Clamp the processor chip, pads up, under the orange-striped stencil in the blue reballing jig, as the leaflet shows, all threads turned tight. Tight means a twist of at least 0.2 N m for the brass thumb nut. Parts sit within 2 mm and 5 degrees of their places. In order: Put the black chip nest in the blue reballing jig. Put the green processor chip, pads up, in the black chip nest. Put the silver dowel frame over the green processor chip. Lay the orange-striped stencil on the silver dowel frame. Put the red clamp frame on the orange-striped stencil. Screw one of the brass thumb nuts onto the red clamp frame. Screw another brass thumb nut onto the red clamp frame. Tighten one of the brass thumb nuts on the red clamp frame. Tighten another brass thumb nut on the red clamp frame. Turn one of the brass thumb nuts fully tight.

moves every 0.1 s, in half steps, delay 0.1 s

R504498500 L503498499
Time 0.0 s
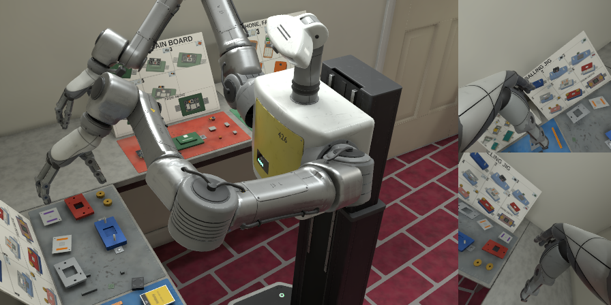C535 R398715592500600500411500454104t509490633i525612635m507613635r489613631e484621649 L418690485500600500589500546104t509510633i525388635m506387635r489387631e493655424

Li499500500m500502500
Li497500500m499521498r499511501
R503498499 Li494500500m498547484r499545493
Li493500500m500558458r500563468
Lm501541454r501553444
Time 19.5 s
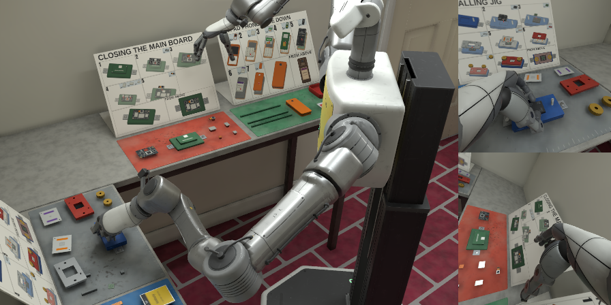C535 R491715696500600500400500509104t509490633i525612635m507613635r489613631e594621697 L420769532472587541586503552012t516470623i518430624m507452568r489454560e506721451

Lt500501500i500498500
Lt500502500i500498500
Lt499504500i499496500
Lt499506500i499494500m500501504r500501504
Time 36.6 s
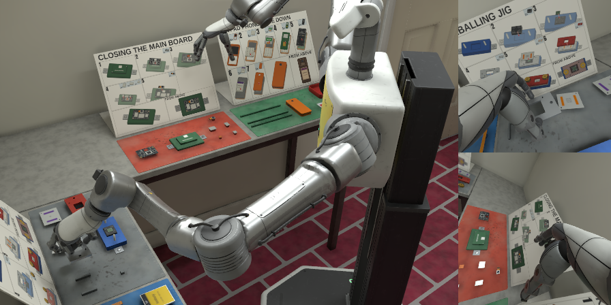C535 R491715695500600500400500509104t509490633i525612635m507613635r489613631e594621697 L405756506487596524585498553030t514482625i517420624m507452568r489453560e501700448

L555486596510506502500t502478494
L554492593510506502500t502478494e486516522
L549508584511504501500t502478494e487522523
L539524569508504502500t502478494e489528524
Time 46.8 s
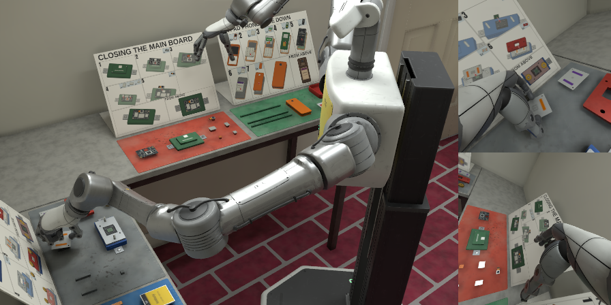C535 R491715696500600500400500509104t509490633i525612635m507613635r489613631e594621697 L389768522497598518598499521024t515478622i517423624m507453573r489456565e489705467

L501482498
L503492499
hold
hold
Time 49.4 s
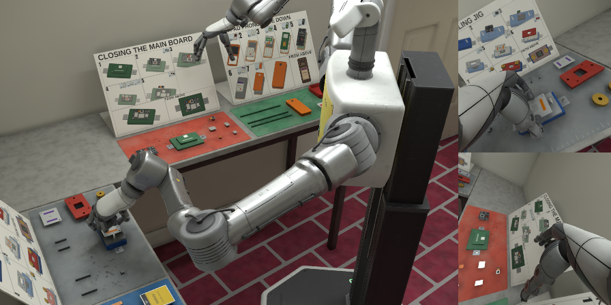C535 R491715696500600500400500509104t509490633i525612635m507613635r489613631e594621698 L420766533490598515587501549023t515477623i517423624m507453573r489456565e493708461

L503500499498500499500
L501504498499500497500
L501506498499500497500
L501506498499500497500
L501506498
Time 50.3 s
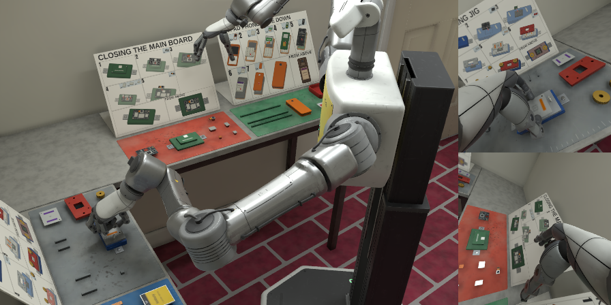C535 R491715696500600500400500509104t509490633i525612635m507613635r489613631e594621698 L420769533492599514587500549023t515477623i517423624m507453573r489456565e493709462

L503500499
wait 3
L502494496
L502488496
L501486498
L503488499
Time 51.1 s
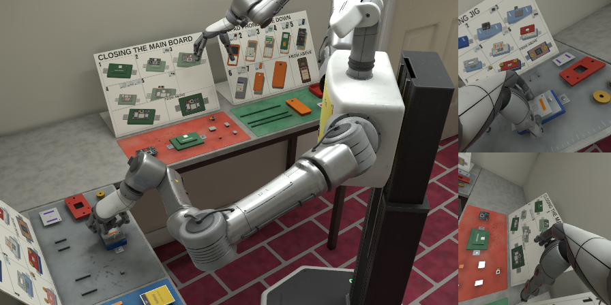C535 R491715696500600500400500509104t509490633i525612635m507613635r489613631e594621698 L420768533492599514587500549023t515477622i517423624m507453573r489456565e493709462

L501492498
L501494498
hold
hold
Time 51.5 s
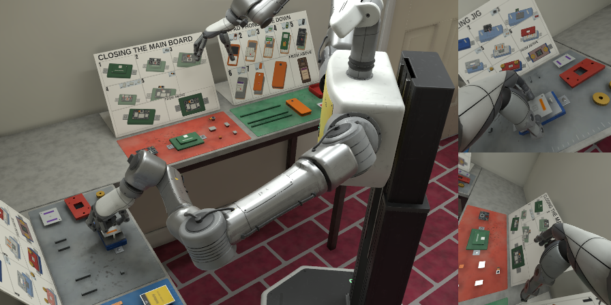C535 R491715696500600500400500509104t509490633i525612635m507613635r489613631e594621698 L420767533492599514587500549023t515477622i517423624m507453573r489456565e493708462

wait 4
L501502498
L501506498
L503508499
L503506499
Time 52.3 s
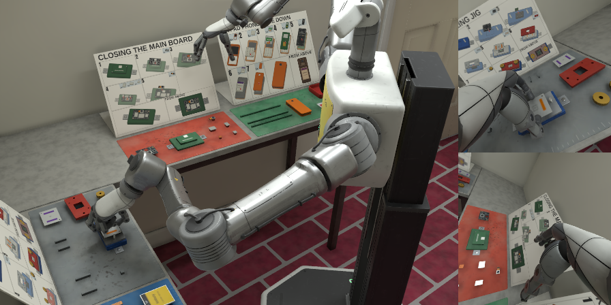C535 R491715696500600500400500509104t509490633i525612635m507613635r489613631e594621697 L420768533492599514587500549023t515477622i517423624m507453573r489456565e493709462

L503506499
hold
L501502498
hold
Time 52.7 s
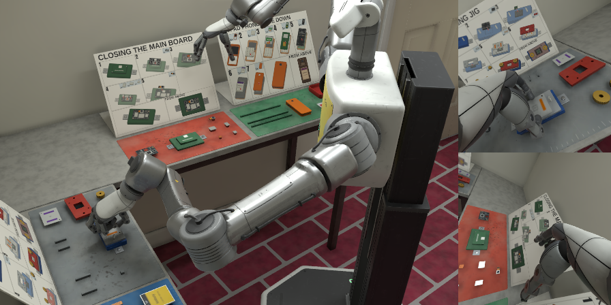C535 R491715696500600500400500509104t509490633i525612635m507613635r489613631e594621697 L420769533492599514587500549023t515477622i517423624m507453573r489456565e493710462

L503500499
hold
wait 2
L501494498e496488500
L501488498e496488500
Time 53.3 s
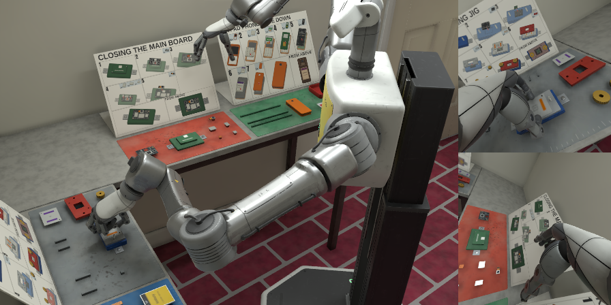C535 R491715696500600500400500509104t509490633i525612635m507613635r489613631e594621697 L420769533492599514587500549023t515477622i517423624m507453573r489456565e493709462

L501484498
L503488499
L503492497
hold
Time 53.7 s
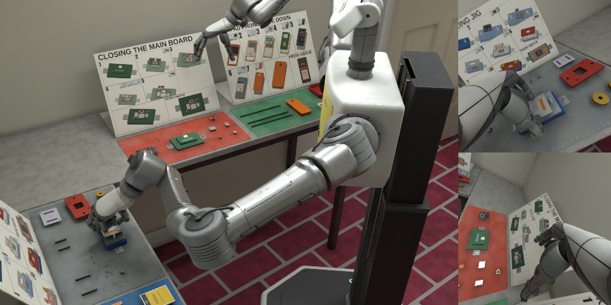C535 R491715696500600500400500509104t509490633i525612635m507613635r489613631e594621697 L420767533492599514587500549023t515477622i517423624m507453573r489456565e492708462

L501496498
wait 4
L501500498
L501504498
L501506498
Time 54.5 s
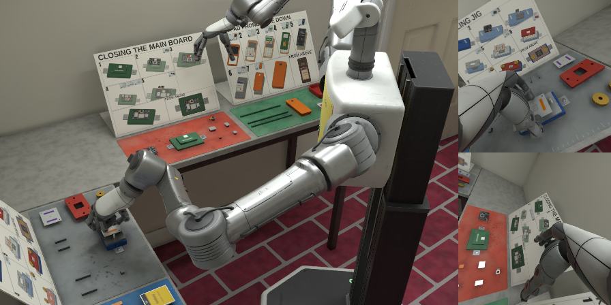C535 R491715696500600500400500509104t509490633i525612635m507613635r489613631e594621697 L420766533492599514587500549023t515477622i517423624m507453573r489456565e492708462

L501506498
L501506498
L503506499
L503504499
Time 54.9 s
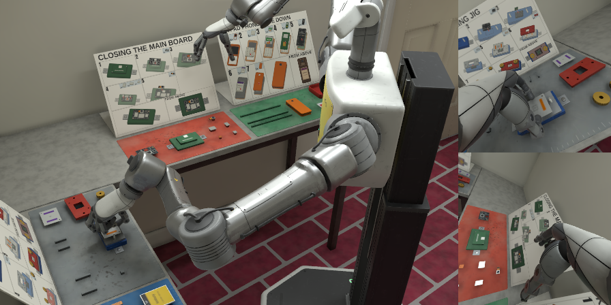C535 R491715696500600500400500509104t509490633i525612635m507613635r489613631e594621697 L420768533492599514587500549023t515477622i517423624m507453573r489456565e493709462

L501502498
hold
hold
hold
Lt500498500i500501500m500500502r500500502
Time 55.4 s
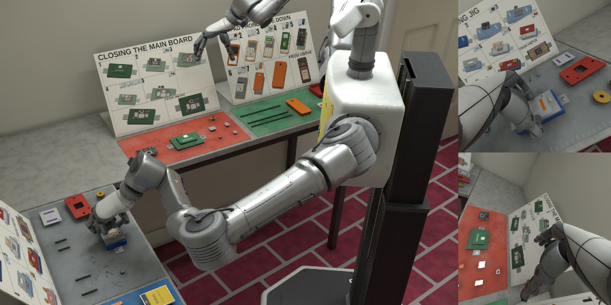C535 R491715696500600500400500509104t509490633i525612635m507613635r489613631e594621697 L420769533492599514587500549023t515478622i517423624m507453573r489456565e493709462

Lt500502500i500497500m500500505r500501504
Lt499504501i499494501m500500506r500501506
Lt499505501i499493501m500500505
L503500499t499505501
hold
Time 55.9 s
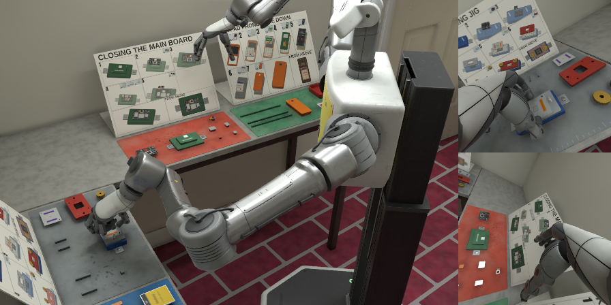C535 R491715696500600500400500509104t509490633i525612635m507613635r489613631e594621697 L420769533492599514587500549028t515480623i516418624m507453579r489457571e493709462

L503500499t499504501
hold
L503496499t499503500
L503490499i500501500
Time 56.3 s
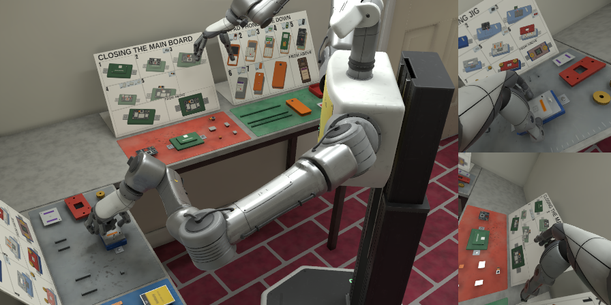C535 R491715696500600500400500509104t509490633i525612635m507613635r489613631e594621697 L420769533492599514587500549032t514483623i516416625m507453580r489457571e493709462

L501478498t500500499
L501464498t500498500
L497444503
L491432511502498501500t500501503i500498502e485464509
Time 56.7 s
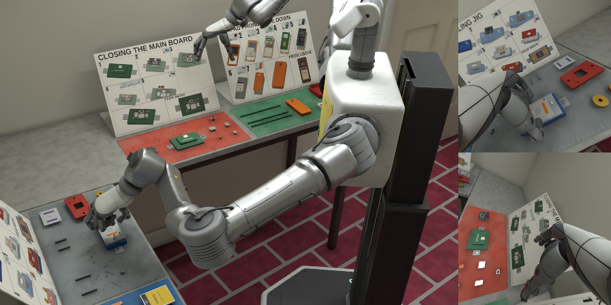C535 R491715696500600500400500509104t509490633i525612635m507613635r489613631e594621697 L419762533492599514587500549031t514483623i516417625m507453580r489457571e492706462

L468442531505498503500t499504504i500494505e475470530
L448462551511496505500
L435486565513496506500t499503502
L430500567513494506500
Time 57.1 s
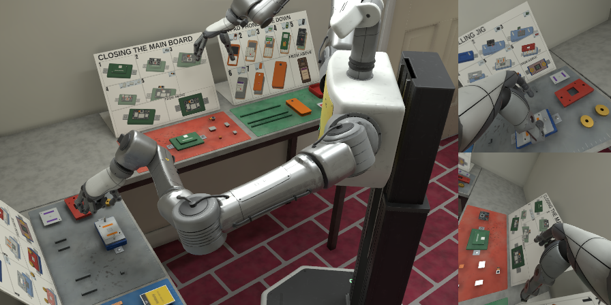C535 R491715696500600500400500509104t509490633i525612635m507613635r489613631e594621697 L412754541490598519586499551038t513486627i516411629m507453580r489457571e488702467

L430510567512494508500
L433516564514494509500t500500501e476518581
L442522559511496509500
L452528546509496509500
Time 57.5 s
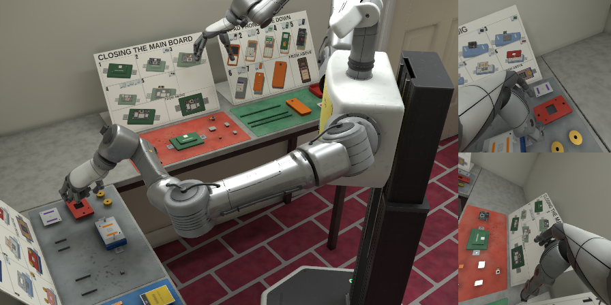C535 R491715696500600500400500509104t509490633i525612635m507613635r489613631e594621697 L397756555486595527584498554039t513487628i516411630m507453580r489457571e483705483

L472532527
L490530507
L501522498
L503514497
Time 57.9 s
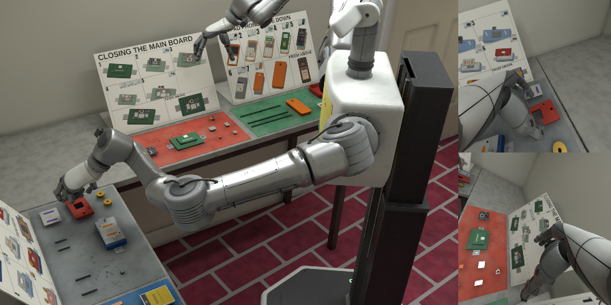C535 R491715696500600500400500509104t509490633i525612635m507613635r489613631e594621697 L392763561483594529583498555039t513487629i516411630m507453580r489457571e482710492

hold
L501502498
L501500498
hold
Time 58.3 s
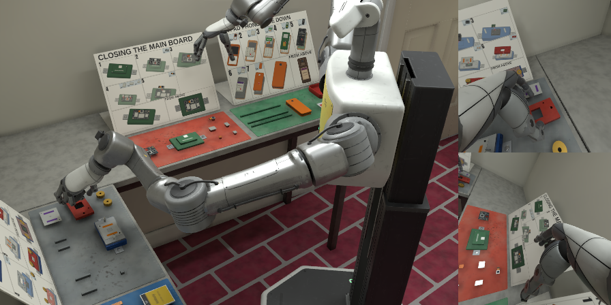C535 R491715696500600500400500509104t509490633i525612635m507613635r489613631e594621697 L392764561482594529583499555039t513487629i516411630m507453580r489457571e482711492

hold
hold
L503512497
L503524497
L503528497
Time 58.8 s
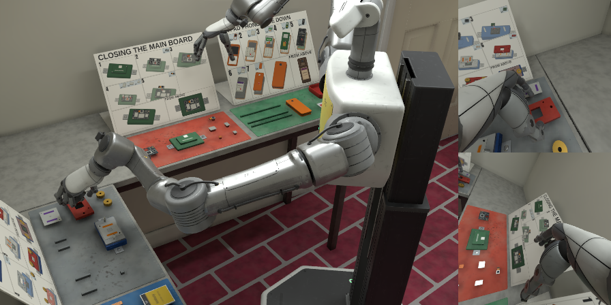C535 R491715696500600500400500509104t509490633i525612635m507613635r489613631e594621697 L392766560482594529583499555039t513487629i516411630m507453580r489457571e482712493

L503522499t500499498i500502498
L501514498t501496495i500505495
L501508498t501496495i500505495
L503504497t501496496i500505496
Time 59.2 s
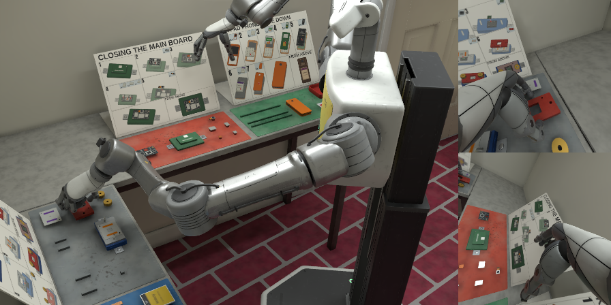C535 R491715696500600500400500509104t509490633i525612635m507613635r489613631e594621697 L392770560482594529583499555033t514483624i516416625m507453580r489457571e483714493

L503504497i501505498
Li501505499
L501500498t500498500i500501500
Lt499497502i500504499
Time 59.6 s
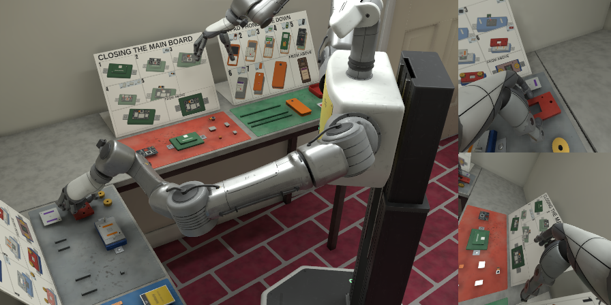C535 R491715696500600500400500509104t509490633i525612635m507613635r489613631e594621697 L392771560482594529583499555030t514483623i517419623m507453580r489457571e483715493

Lt500489501i501511497m500500497r500500497
L503494499t501481499i503518494
L503488499t501482498i503517495m500500496r500500497e496488500
L501478498t501481495i503518494m500500497r500500497
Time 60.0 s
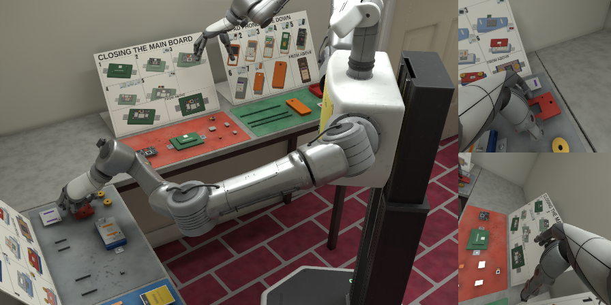C535 R491715696500600500400500509104t509490633i525612635m507613635r489613631e594621697 L392770560482594529583498555029t514482625i517420623m507453578r489457569e483715493

L501470498t502479494i503519494m500500497r500500497
L503464499t502478493m500500497r500500497
L503464497t502478493i503520493m500500497r500499497
L502474496t502478494m500500497r500499497
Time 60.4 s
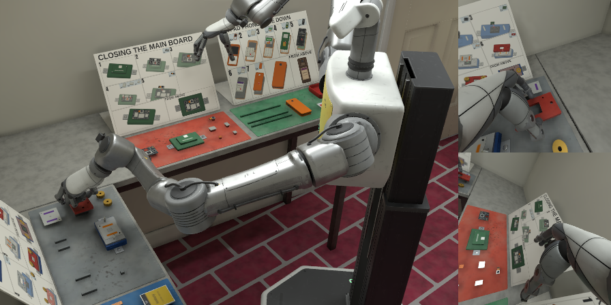C535 R491715696500600500400500509104t509490633i525612635m507613635r489613631e594621697 L392765561482594529583499555029t514482625i518420624m507453574r489456565e482712492

L501488498t502479494m500500497r500499497
Lt502479494m500500497
Lt502479494m500499497r500499498
L502496496t502479494
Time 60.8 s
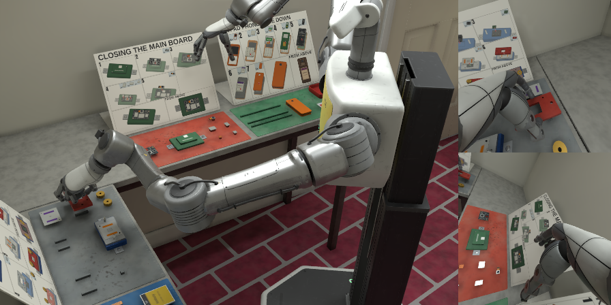C535 R491715696500600500400500509104t509490633i525612635m507613635r489613631e594621697 L392763561482594529583499555029t514482625i518420624m507453570r489455562e482710492

Lt502479494r500499499
Lt502479494m500499499r500499499
Lt502479494
L503490497t502479494
L504474495t502479494
L519464482503502499500t502479494
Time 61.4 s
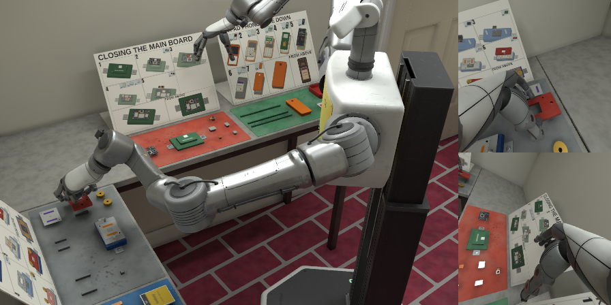C535 R491715696500600500400500509104t509490633i525612635m507613635r489613631e594621697 L392761560482594529583499555030t514482624i518420624m507451568r489454560e481709491

L543466460t502479494e512484440
L562472436503504499500t503479494e523488412
L571476427503504497500t503479494e534492401
L577486423503504497500t503479494e541494400
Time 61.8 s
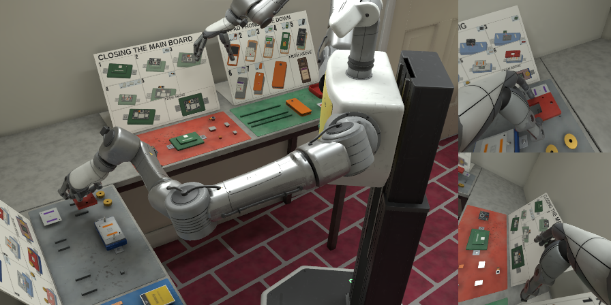C535 R491715696500600500400500509104t509490633i525612635m507613635r489613631e594621697 L399755554482594531584498554030t514482624i518420624m507451568r489454560e484707480

L577488423503504497500e547490403
L573500428503504497500e549494412
L565514435503504497500
L548528454502504496500
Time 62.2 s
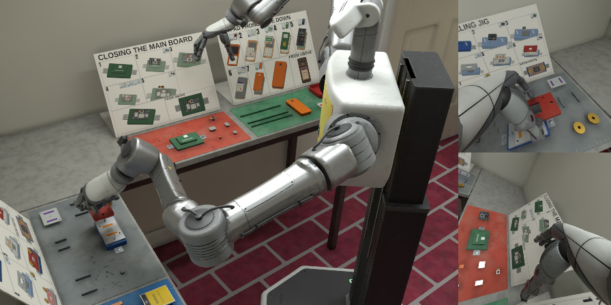C535 R491715696500600500400500509104t509490633i525612635m507613635r489613631e594621697 L414753539484593533585496552030t514482624i518420624m507451568r489454560e493706460

L524534476
L507530494
L500520500
L503510499
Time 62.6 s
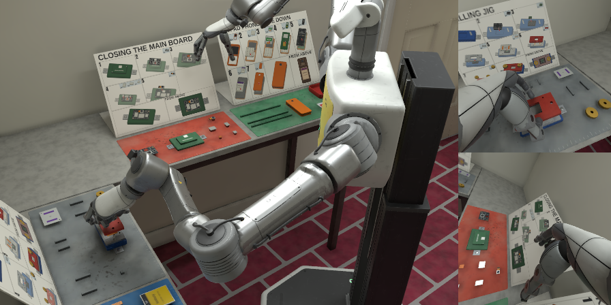C535 R491715696500600500400500509104t509490633i525612635m507613635r489613631e594621698 L420760533486593534586495550030t514482624i518420624m507451568r489454560e499709453

L503506497
hold
hold
hold
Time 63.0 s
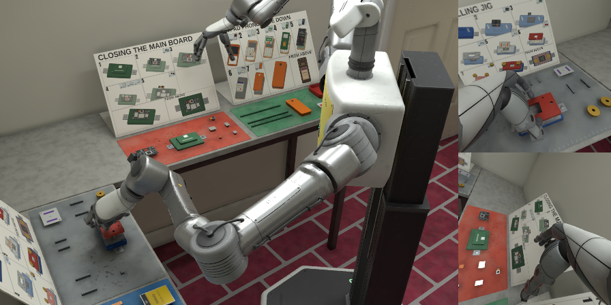C535 R491715695500600500400500509104t509490633i525612635m507613635r489613631e594621697 L420762533486593534586494550030t514482624i518420624m507451568r489454560e499710453

L502498501
hold
hold
L501498498
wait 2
L503500499
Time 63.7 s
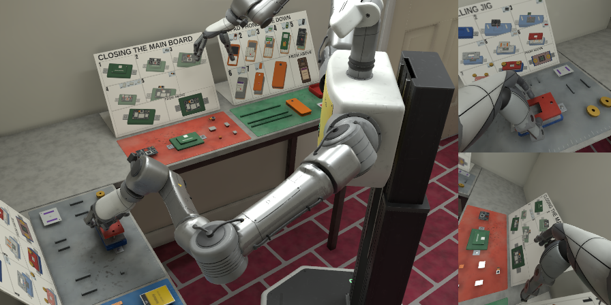C535 R491715696500600500400500509104t509490633i525612635m507613635r489613631e594621697 L420762533486593534586494550030t514482624i518420624m507451568r489454560e499710454

L503504499499500502500t504478494i502520493
L503506499
L503508499
L501508498
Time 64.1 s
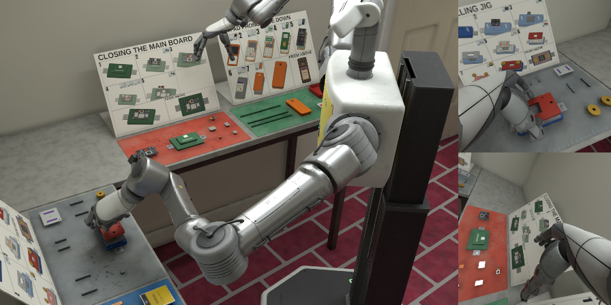C535 R491715696500600500400500509104t509490633i525612635m507613635r489613631e594621697 L420763533485593534586495550030t514482624i517419624m507451568r489454560e499710454

L501508498
L501508498
L503508499
L503508499
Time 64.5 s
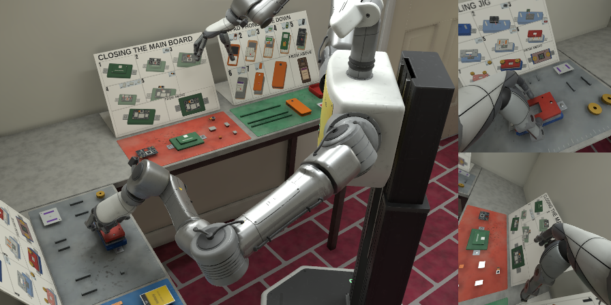C535 R491715696500600500400500509104t509490633i525612635m507613635r489613631e594621697 L420765533485593534586495550030t514482624i517419624m507451568r489454560e499712454

L501508498
L501506498
hold
hold
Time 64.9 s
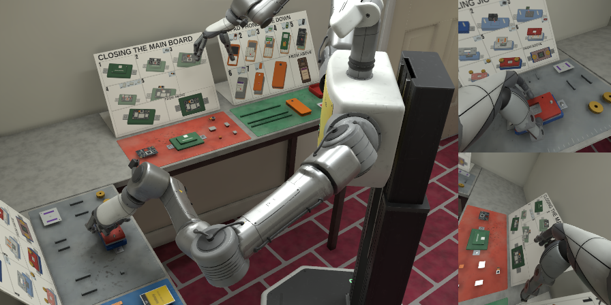C535 R491715696500600500400500509104t509490633i525612635m507613635r489613631e594621697 L420767533485593534586495550030t514482624i517419624m507451568r489454560e499713454

hold
L503500497
L503502499t504483496i502515496
Lt501494499i500505499
Lt500501500i500499500
Lt500501501
Lt500502502
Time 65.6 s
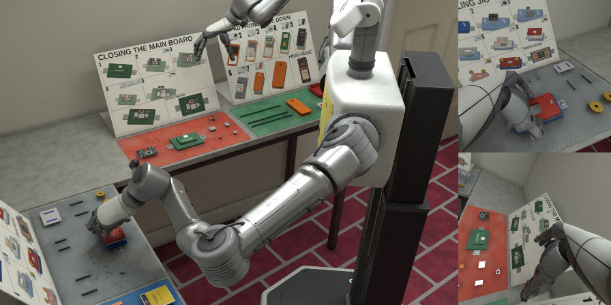C535 R491715696500600500400500509104t509490633i525612635m507613635r489613631e594621698 L420767533485593534586496550031t514482624i517419624m507451568r489454560e499713454

Li500498500
Lt499504504i499496502
L501500498t498506504i499494503
Lt499506503i500495503
Lt499501501i500497502m500501502r500501502
Lt500499499i500499502m500501506r500501505
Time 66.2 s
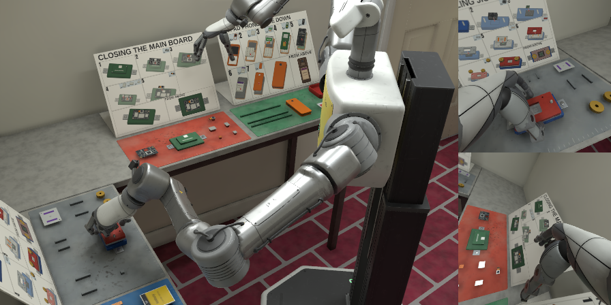C535 R491715696500600500400500509104t509490633i525612635m507613635r489613631e594621697 L420767533485593534586495550041t513489630i516413627m507451568r489454560e500713454

Lt501497498r500503507
L503496499m500500507r500502507
L503492499m500500506r500501506e496490500
L501488498t500500499m500501506
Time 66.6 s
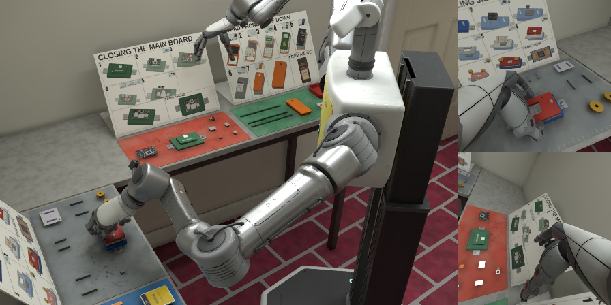C535 R491715696500600500400500509104t509490633i525612635m507613635r489613631e594621697 L420767533485593534586495550038t513486628i516412629m507452574r489457567e500713454

L501480498r500500502
L503472499r500500501
L503458499
L503450499
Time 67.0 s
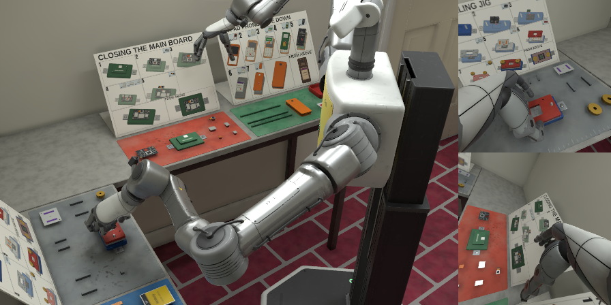C535 R491715696500600500400500509104t509490633i525612635m507613635r489613631e594621697 L420763533485593534586495550038t513486627i516412629m507453580r489457571e499710453

L501454498
L501468498
L501482498
hold
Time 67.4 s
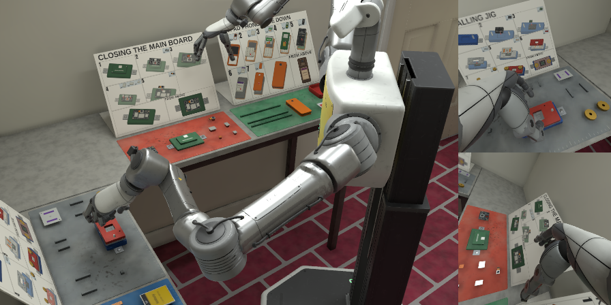C535 R491715696500600500400500509104t509490633i525612635m507613635r489613631e594621697 L420755533485593534586495550038t513487627i516412629m507453580r489457571e498707453

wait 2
Lt500500501i500499501
Lt499505504i500494505
Lt497513507i500485507
Lt496518506i500483505
